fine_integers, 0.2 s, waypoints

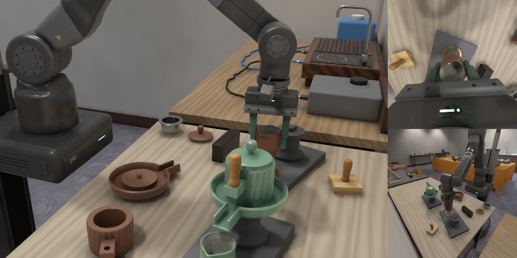R 607 59 900, 0 0 -100, -99 -12 0, 56. Base. Camera 740 -809 1310, -31 86 -40, 94 34 1
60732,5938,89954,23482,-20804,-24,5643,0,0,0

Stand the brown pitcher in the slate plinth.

60759,5943,86026,23567,-20801,-4,4645,45,53,0
